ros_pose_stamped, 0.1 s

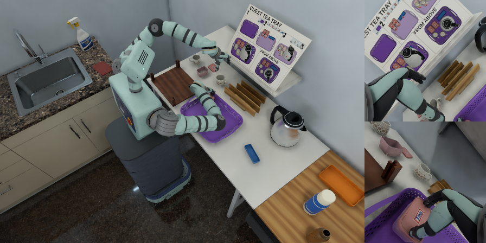R 486 -16 66, 0 -1 -100, 100 3 0, 58, tips 12 4 105, 17 74 105, 3 75 105. L 550 -71 353, 0 0 -100, -100 0 0, 80, tips 13 7 104, 18 -86 105, 3 -85 105. Base. Camera -168 -834 1318, 26 50 -83, 82 -56 -8
right_pose: {position: {x: 0.4858, y: -0.0163, z: 0.0655}, orientation: {x: 0.696, y: 0.718, z: -0.002, w: 0.003}}
right_gripper: {position: 0.0584}
right_thumb: {thumb_x: 0.0124, thumb_y: 0.0035, thumb_z: 0.1047}
right_index: {index_x: 0.0171, index_y: 0.0742, index_z: 0.1053}
right_middle: {middle_x: 0.0031, middle_y: 0.0748, middle_z: 0.1047}
left_pose: {position: {x: 0.5497, y: -0.0710, z: 0.3527}, orientation: {x: -0.707, y: 0.707, z: -0.002, w: 0.001}}
left_gripper: {position: 0.0800}
left_thumb: {thumb_x: 0.0127, thumb_y: 0.0070, thumb_z: 0.1040}
left_index: {index_x: 0.0176, index_y: -0.0858, index_z: 0.1053}
left_middle: {middle_x: 0.0034, middle_y: -0.0854, middle_z: 0.1054}
base: {forward: 0.0000, left: 0.0000, turn_left: 0.000}

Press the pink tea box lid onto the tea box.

right_pose: {position: {x: 0.4842, y: -0.0164, z: 0.0528}, orientation: {x: 0.695, y: 0.719, z: -0.003, w: 0.002}}
right_gripper: {position: 0.0603}
right_thumb: {thumb_x: 0.0127, thumb_y: 0.0025, thumb_z: 0.1047}
right_index: {index_x: 0.0172, index_y: 0.0752, index_z: 0.1053}
right_middle: {middle_x: 0.0032, middle_y: 0.0758, middle_z: 0.1050}
left_pose: {position: {x: 0.5494, y: -0.0710, z: 0.3526}, orientation: {x: -0.707, y: 0.707, z: -0.002, w: 0.001}}
left_gripper: {position: 0.0795}
left_thumb: {thumb_x: 0.0126, thumb_y: 0.0067, thumb_z: 0.1040}
left_index: {index_x: 0.0175, index_y: -0.0860, index_z: 0.1054}
left_middle: {middle_x: 0.0034, middle_y: -0.0860, middle_z: 0.1053}
base: {forward: 0.0001, left: 0.0002, turn_left: 0.000}
